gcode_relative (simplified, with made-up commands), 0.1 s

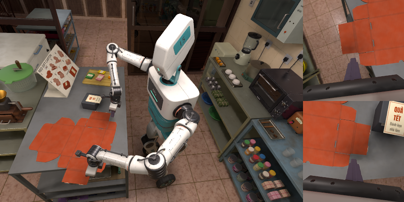R 376 -188 57, 15 -8 -98, -46 -89 0, 0. L 579 199 57, 15 -8 -99, -46 -89 0, 0. Base. Camera 502 643 1073, -33 -62 -71, -92 38 9

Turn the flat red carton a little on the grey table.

T1 G91 G1 X-0.7 Y-1.1 Z-10.4 A0.0 B0.0 C0.0 S0.3
T2 G91 G1 X-0.9 Y-1.0 Z-10.3
